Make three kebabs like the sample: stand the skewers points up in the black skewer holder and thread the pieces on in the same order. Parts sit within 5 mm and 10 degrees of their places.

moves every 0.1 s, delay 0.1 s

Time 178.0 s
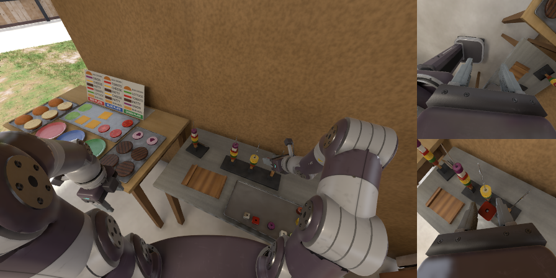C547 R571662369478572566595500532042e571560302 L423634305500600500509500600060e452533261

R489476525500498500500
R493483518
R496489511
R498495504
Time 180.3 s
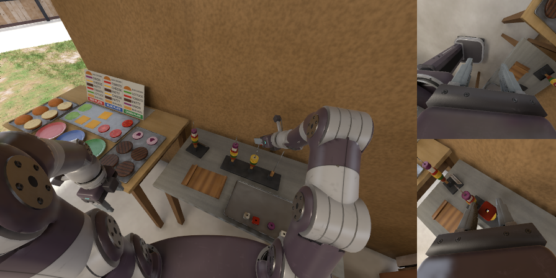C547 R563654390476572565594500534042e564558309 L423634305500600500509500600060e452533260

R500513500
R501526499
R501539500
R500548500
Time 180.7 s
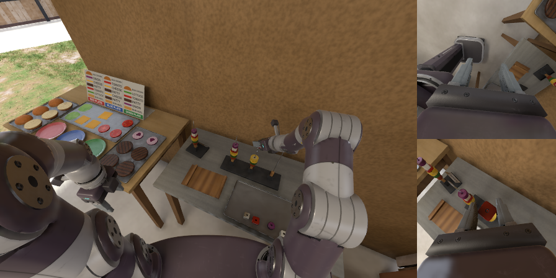C547 R563663391476572565594500534042e565563313 L423634305500600500509500600060e452533261

R500551500501500500500
R501545499
R501534498
R500519498
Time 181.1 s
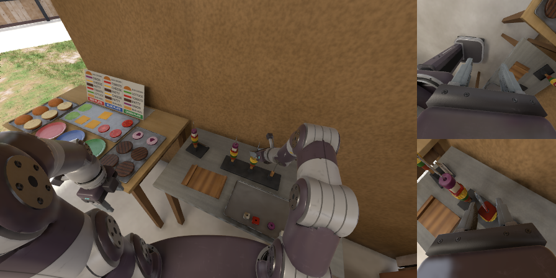C547 R563685391476572565594500535042e568582320 L423634305500600500509500600060e452533260

R500507498500500499513
hold
R500499499500500500500
hold
R500499498
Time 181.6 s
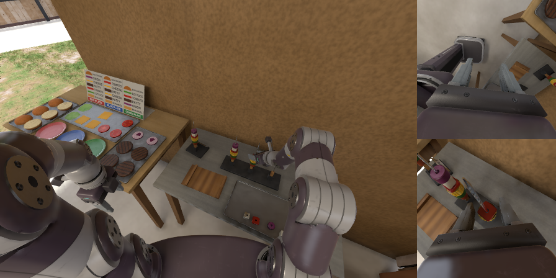C547 R563687391476572565594500535055e568584321 L423634305500600500509500600060e452533260

R501498495
R503497489
R506496480500499500500
R508496472500498500500e511490491
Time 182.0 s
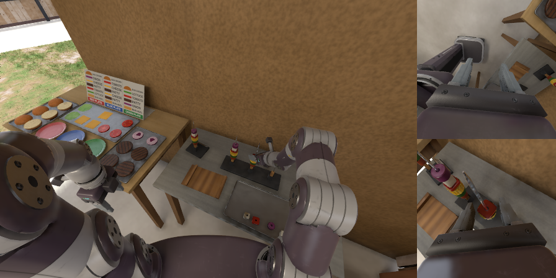C547 R564687388476572565594500535055e568583320 L423634305500600500509500600060e452533260

R507499467500495500500 Le499498501
R503502468500492500491
R497506470500488500500
R492507474500484500500
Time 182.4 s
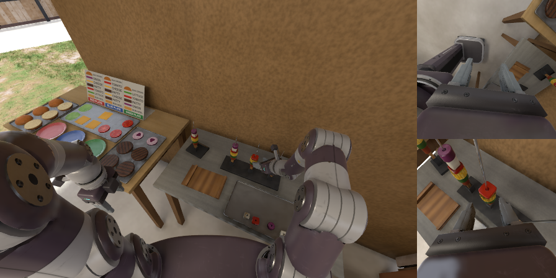C547 R566687376472572564591500541046e573580316 L423634305500600500509500600060e452533261

R489510476499482500500
R489510477499481500500
R489510478500481500500
R489510477500481500500
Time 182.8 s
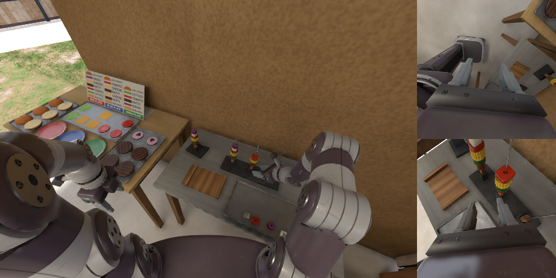C547 R563690366457572554578500563046e578582315 L423634305500600500509500600060e452533261

R489510476500481500500
R489509477500481500500
R489510477500481500500
R489510477499481500500
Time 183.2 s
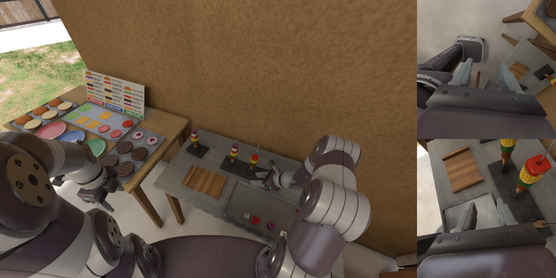C547 R558695356443572540558500582046e582586316 L423634305500600500509500600060e452533261

R490509477499481500500
R490509476500482500500
R490510476500482500500
R490510476500481499500
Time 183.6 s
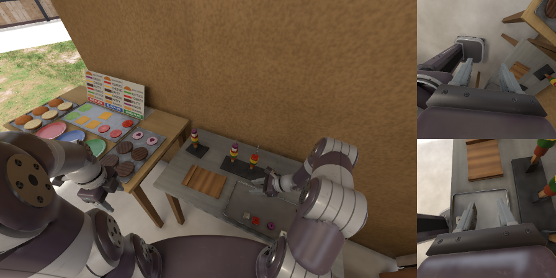C547 R554699346434571523533500594046e583590317 L423634305500600500509500600060e452533261

R490510476500481499500
R491509477500481500500
R491509477499481500500
R491509477499482500500
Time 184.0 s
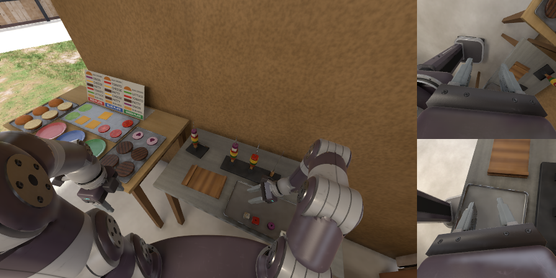C547 R550703337430572504505499600046e583594319 L423634305500600500509500600060e452533261

R491509476500482500500
R492509476500482500500
R493508478500483499500
R493507482500486499500
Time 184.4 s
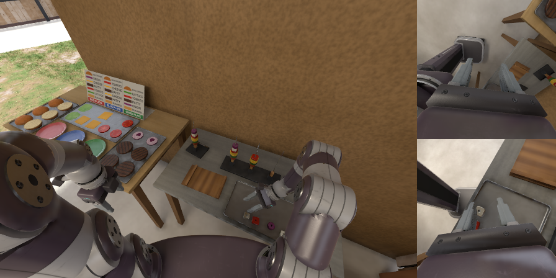C547 R546708327432571485478500598046e580598322 L423634305500600500509500600060e452533261

R495505487500490500500
R497503492500493500500
R499501496
hold
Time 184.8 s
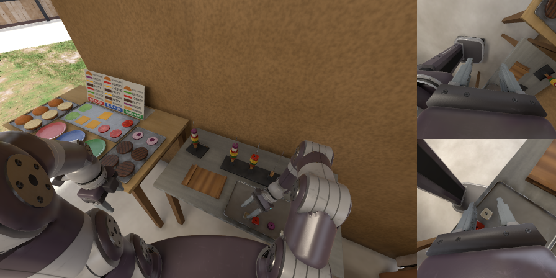C547 R544710321435572474462500593046e577600324 L423634305500600500509500600060e452533261

R500499499
hold
R500500499
R501506498
R503513497500499500500
R504520496
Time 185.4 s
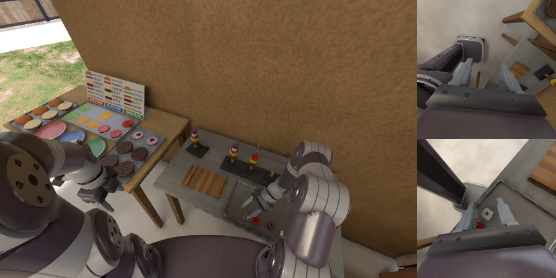C547 R544711321436572473462500592046e577602324 L423634305500600500509500600060e452533261

R503524497
R502519498
R501511499
R500505499
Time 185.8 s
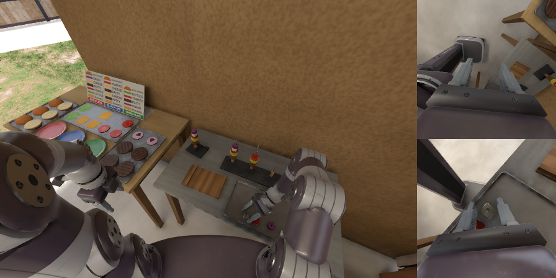C547 R546720319436571472461500592046e578610324 L423634305500600500509500600060e452533261

hold
R499500499
R500499499500500499482
R500499499
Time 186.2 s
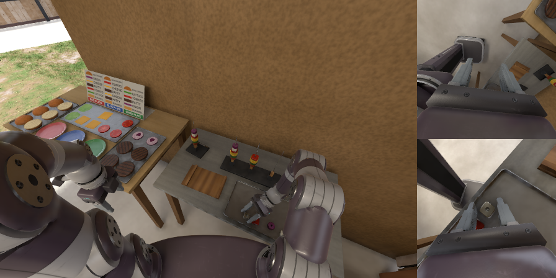C547 R546722320436572473461500592046e579612325 L423634305500600500509500600060e452533261

R500499500500500500500
hold
R500499499
R499494499500500500495
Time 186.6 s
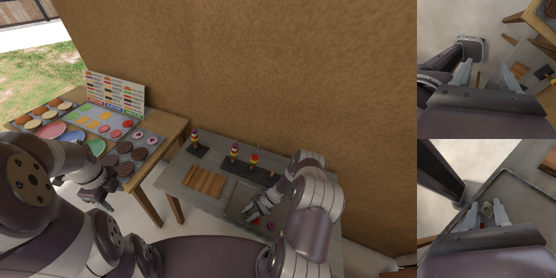C547 R546722320436572473461500592032e578612325 L423634305500600500509500600060e452533261

R500488499500501500500
R500479501500502500500
R501472504500504500500
R503469509500509501500
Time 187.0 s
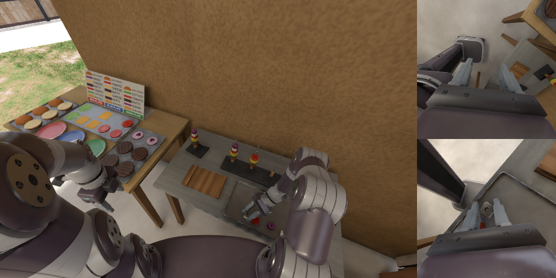C547 R546717320436572474462500593032e578607324 L423634305500600500509500600060e452533261

R505470515500513501500
R506473519500516501500
R507475521500518501500
R508476521500519500500
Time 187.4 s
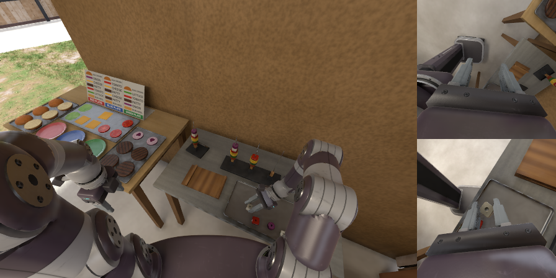C547 R548705326432572486479500598032e581595321 L423634305500600500509500600060e452533261

R508477522500519500500
R507477522500519501500
R508476522500519501500
R509476522501519500500
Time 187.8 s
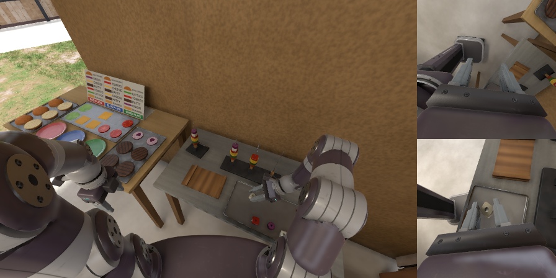C547 R551695336431572505508501600032e582586317 L423634305500600500509500600060e452533261

R509476522501519500500
R509476522500519500500
R509476522500519501500
R509476522501519501500
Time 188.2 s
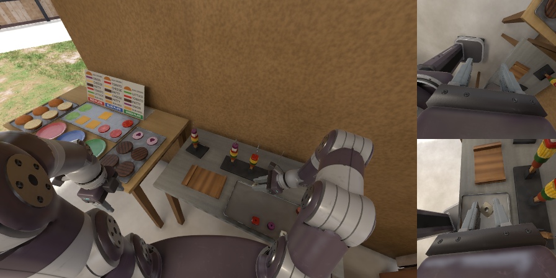C547 R555685346435572524536500593032e581577312 L423634305500600500509500600060e452533261

R510477521501518500500
R510476521500519500500
R510476522500519500500
R509476521501519500500
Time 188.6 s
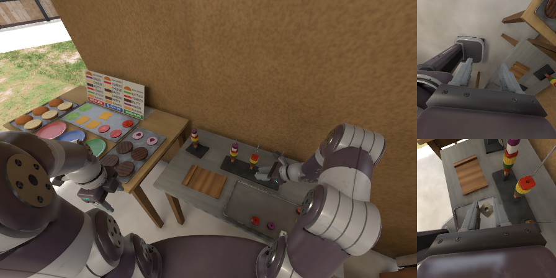C547 R559675356445572542561500580032e578569308 L423634305500600500509500600060e452533261

R510476521501519500500
R510476520500519500500
R511476521500518500500
R509476522500518500500
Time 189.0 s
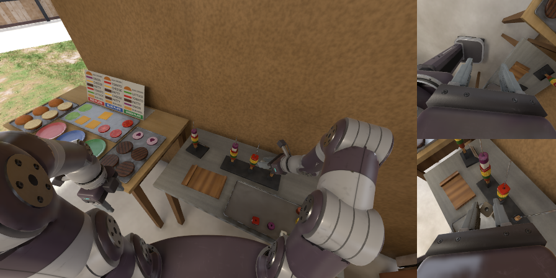C547 R564665366459572556581500559032e573562304 L423634305500600500509500600060e452533261

R508476522501517500500
R504477522501513500500
R501480520501509500500
R499486516500505500500
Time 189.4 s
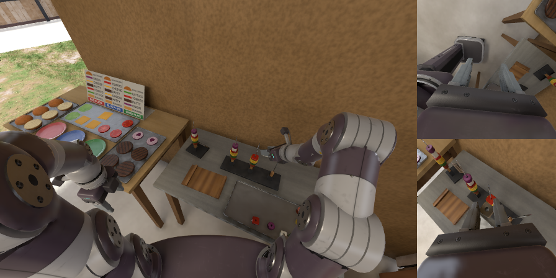C547 R567656375473572564592500538032e567557302 L423634305500600500509500600060e452533261

R497491511
R498495505
hold
hold
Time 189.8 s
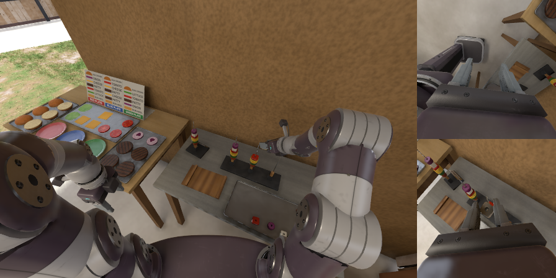C547 R567652381476572565594500534032e565555302 L423634305500600500509500600060e452533261

hold
R500499499
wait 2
R498499505
R495499512
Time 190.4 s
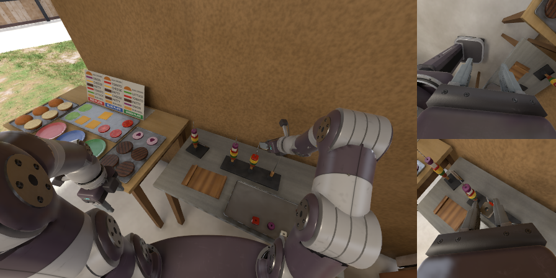C547 R567652381476572565594500534032e565555303 L423634305500600500509500600060e452533261

R493500519
R492501521
R494503516501500500500
R497505508
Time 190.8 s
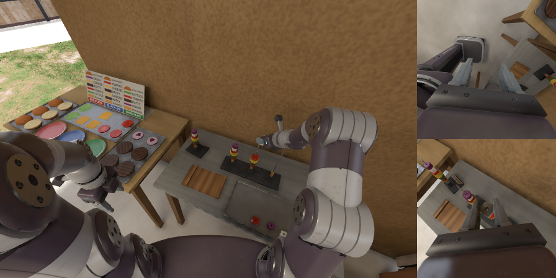C547 R564652389476572565594500534032e564557307 L423634305500600500509500600060e452533261

R499508502
R500512499
R500524499
R500536500
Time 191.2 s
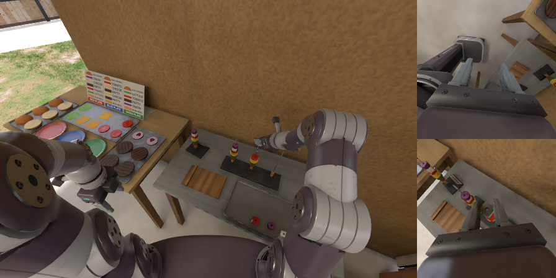C547 R563657391476572565594500535032e564561310 L423634305500600500509500600060e452533261

R500546500
R501548500e506535519
R501540499e505530517
R501530498
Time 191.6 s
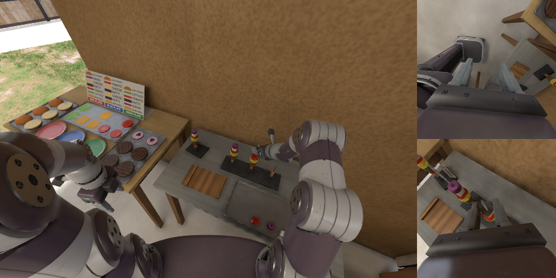C547 R563677391476572565594500535032e566574317 L423634305500600500509500600060e452533261

R500517498
R500506498501500500514
R499501498500500500500
hold
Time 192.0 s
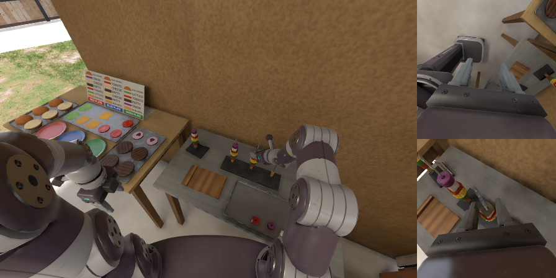C547 R563683390476572566594500535046e568581320 L423634305500600500509500600060e452533261

hold
hold
R502498495
R504497489
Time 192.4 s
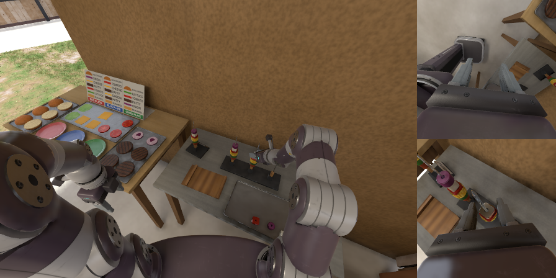C547 R563684390476572565594500535046e567581320 L423634305500600500509500600060e452533261

R506496480
R509496472
R511500463
R510506458
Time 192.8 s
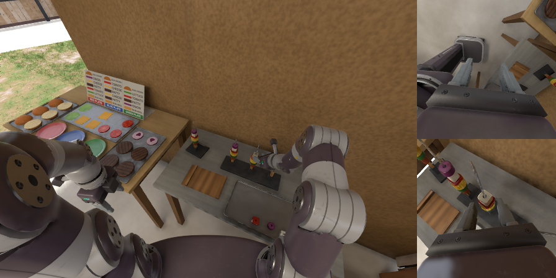C547 R566682381476572565594500534046e570578316 L423634305500600500509500600060e452533261

R508513455500499500500
R506518453500498500500
R504521452500498500500
R504521454500498499500
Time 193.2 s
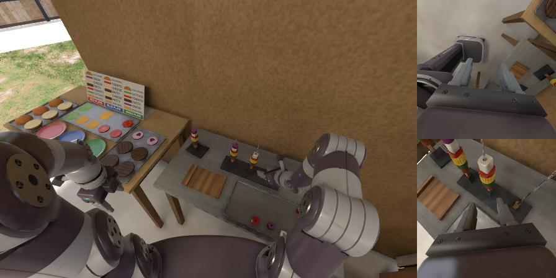C547 R570689359474571565593500536046e578580308 L423634305500600500509500600060e452533261

R504522453
R504522453499498500500
R505521454499498500500
R505522453499498500500
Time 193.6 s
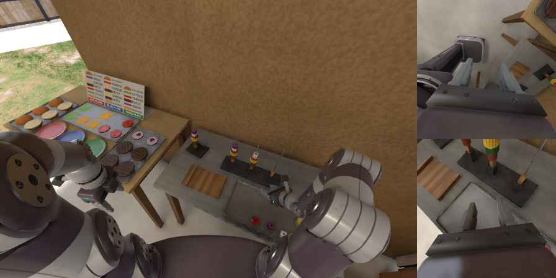C547 R571697342473572564592500539046e584585303 L423634305500600500509500600060e452533261

R504522453
R504521454500498500500
R504519458
R504517463499499499500
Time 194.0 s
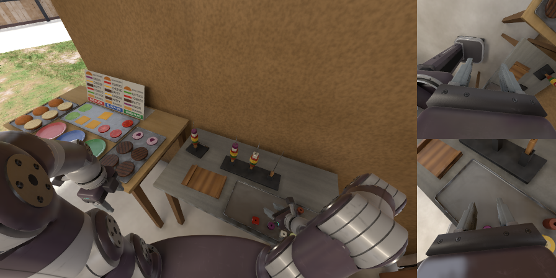C547 R573706323471571564591500541046e596595291 L423634305500600500509500600060e452533261

R502512474
R502508485499499499500
R501504493499499500500
hold
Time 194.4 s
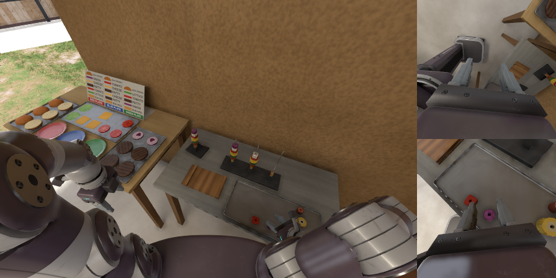C547 R574711313471571564591500542046e602601281 L423634305500600500509500600060e452533261

hold
hold
hold
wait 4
R500507499
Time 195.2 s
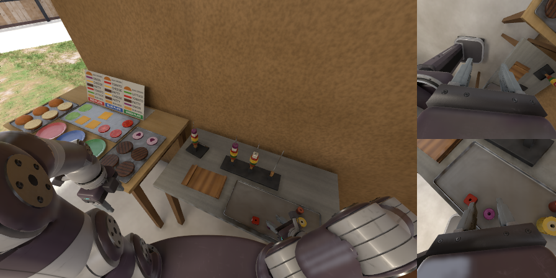C547 R574711313470572563591500542046e603601280 L423634305500600500509500600060e452533261

R500515499
R500521498
R500524498
R499519499
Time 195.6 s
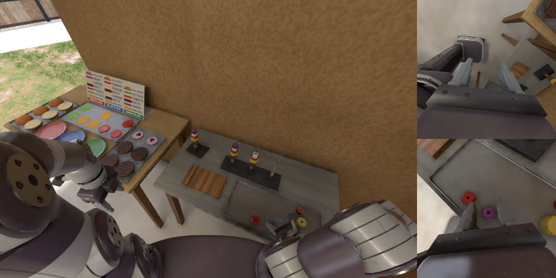C547 R574717313470571563591500543046e604607280 L423634305500600500509500600060e452533261

R499512499499500499500
R500505499
hold
R500500500
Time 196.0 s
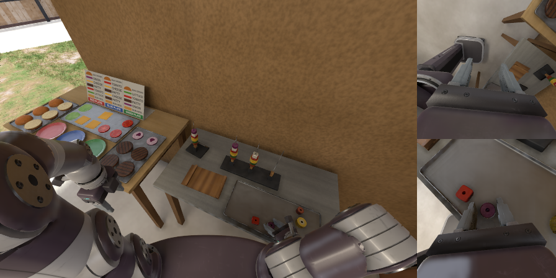C547 R574723312470572563590500543046e604613280 L423634305500600500509500600060e452533261

R499500500500500500482
hold
hold
hold
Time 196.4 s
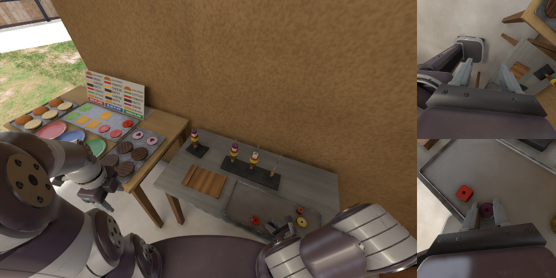C547 R574723313470572563590500543031e604613280 L423634305500600500509500600060e452533261

R500496500
R500492500
R499484502
R499474506
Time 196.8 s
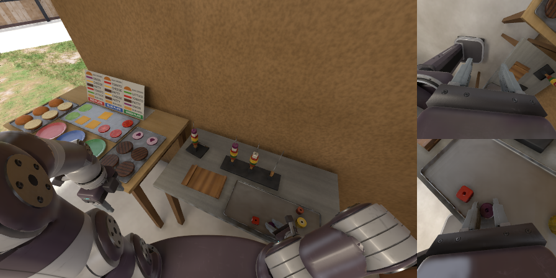C547 R574722313470572563590500543030e604612280 L423634305500600500509500600060e452533261

R498466514
R497462523
R496461531
R496461538
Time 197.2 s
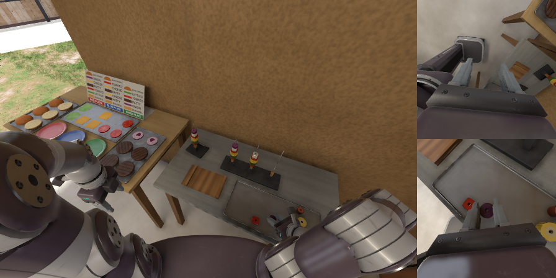C547 R574709318471573562591500542030e599598286 L423634305500600500509500600060e452533261

R496462541
R496462542501500501500
R496463541
R496463540
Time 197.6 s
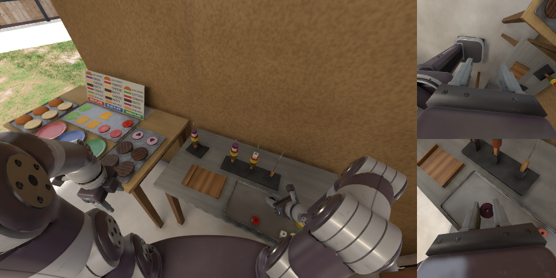C547 R573693334471573562591500542030e588581296 L423634305500600500509500600060e452533261

R496463540
R496463540
R496463539
R497463539501499501500
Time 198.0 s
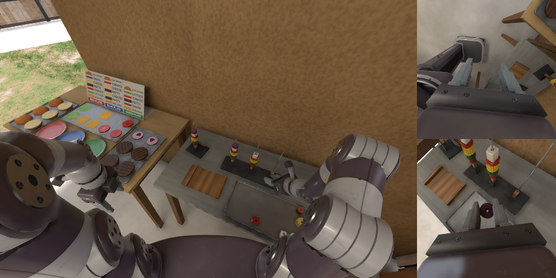C547 R571678352471573562591500542030e578569300 L423634305500600500509500600060e452533261

R497463539
R496464539
R495467536
R493471533
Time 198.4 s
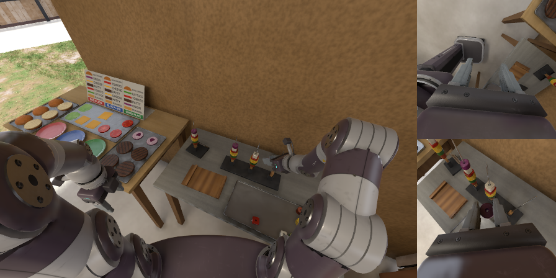C547 R570663369470572562590500543030e571560302 L423634305500600500509500600060e452533261

R493479525
R495486516
R497492508
hold
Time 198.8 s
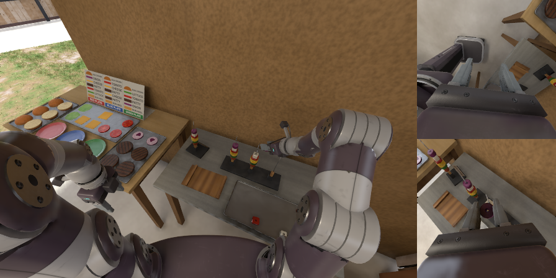C547 R567654381471572563590500543030e568557304 L423634305500600500509500600060e452533261

hold
hold
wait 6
R499499498
hold
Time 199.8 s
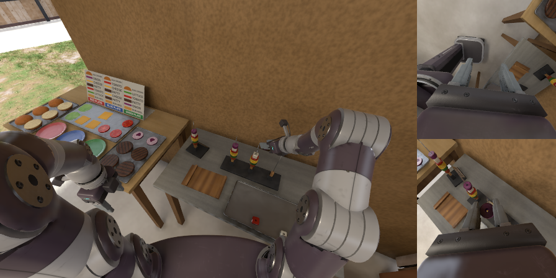C547 R567653381470572563590500543030e568557305 L423634305500600500509500600060e452533261

hold
hold
R497499505
R494499512
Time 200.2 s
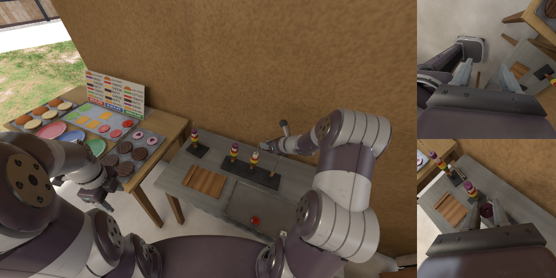C547 R567653381470572563590500543030e567557305 L423634305500600500509500600060e452533261

R491499519
R490500522
R493503516
R496506507
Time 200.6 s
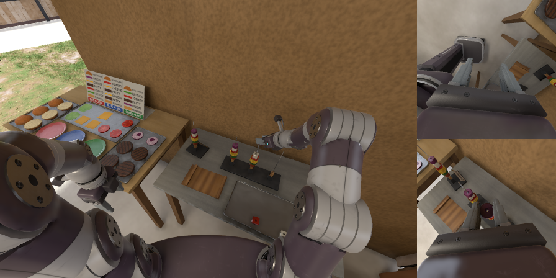C547 R563654390470572563590500543030e566559309 L423634305500600500509500600060e452533261

R499511501
R500518499
R500532499
R500542500
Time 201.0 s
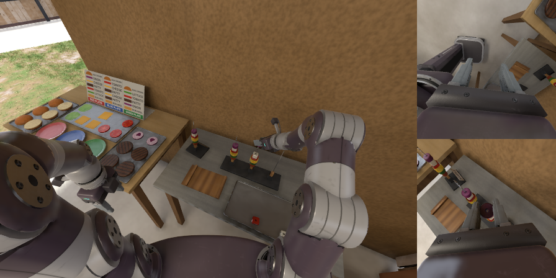C547 R562661391470572563590500543030e566563312 L423634305500600500509500600060e452533261

R501542500
R501535499
R500521498
R500507498500501500514
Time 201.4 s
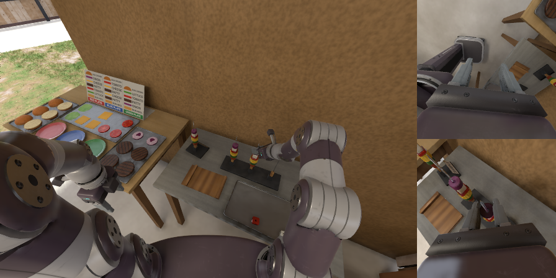C547 R562677391470572562590500543030e568576318 L423634305500600500509500600060e452533260

hold
hold
hold
R500499499
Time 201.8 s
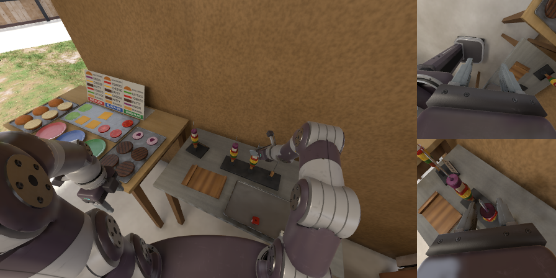C547 R563678391471572563591500542044e568577319 L423634305500600500509500600060e452533261

R501498495
R504497489
R509496480
R514498472
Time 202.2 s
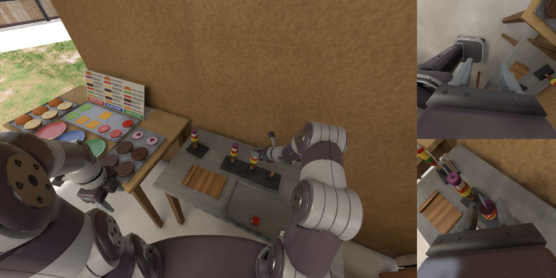C547 R564678388471572563591500542044e569576318 L423634305500600500509500600060e452533260

R520502466
R525507463e521498488 Le499500500
R530514463500501500500
R532521464500502500500
